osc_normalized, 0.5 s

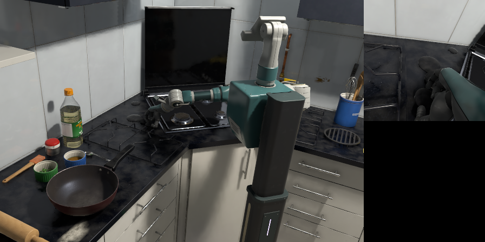R 538 332 919, -10 36 -93, 96 28 1, 25, tips 17 19 107, 17 74 108, 6 44 68, -10 41 61, -21 40 55. Base. Camera -1022 697 1751, 85 -29 -45, -30 -95 6

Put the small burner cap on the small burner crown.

[0.027, -0.331, 0.379, -0.004, 0.005, -0.255, 0.79, -0.003, 0.001, 0.003, -0.002, -0.006, -0.005, 0.000, 0.004, -0.028, 0.001, 0.009, -0.027, -0.005, 0.009, -0.017, 0.000, 0.000, 0.000]
